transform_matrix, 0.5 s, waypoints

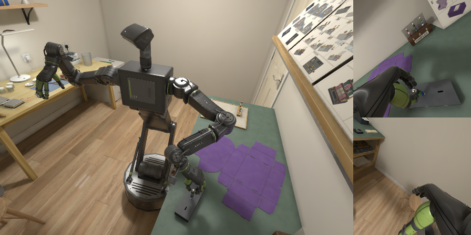R 256 -441 342, 0 0 -100, 100 0 0, 96, tips 15 -12 123, 21 106 124, 4 106 125, -13 107 122, -28 104 102. L 453 394 97, 1 1 -100, 4 -100 -1, 18, tips 15 -30 125, 24 -63 125, 6 -63 126, -10 -40 66, -21 -39 59. Base. Camera 904 384 835, -78 -16 -60, -25 97 6
right matrix: 0.000 1.000 -0.002 0.256 1.000 0.000 0.001 -0.441 0.001 -0.002 -1.000 0.342; gripper: 0.096; thumb: 0.015 -0.012 0.123; index: 0.021 0.106 0.124; middle: 0.004 0.106 0.125; ring: -0.013 0.107 0.122; little: -0.028 0.104 0.102
left matrix: 0.999 0.043 0.008 0.453 0.043 -0.999 0.010 0.394 0.008 -0.010 -1.000 0.097; gripper: 0.018; thumb: 0.015 -0.030 0.125; index: 0.024 -0.063 0.125; middle: 0.006 -0.063 0.126; ring: -0.010 -0.040 0.066; little: -0.021 -0.039 0.059
base: 0.000 0.000 0.000

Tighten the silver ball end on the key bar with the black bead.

right matrix: 0.000 1.000 -0.002 0.256 1.000 0.000 0.002 -0.441 0.002 -0.002 -1.000 0.342
left matrix: 0.999 0.041 0.006 0.454 0.041 -0.999 0.011 0.394 0.007 -0.011 -1.000 0.097; gripper: 0.003; thumb: 0.015 -0.035 0.125; index: 0.024 -0.059 0.125; middle: 0.006 -0.058 0.125
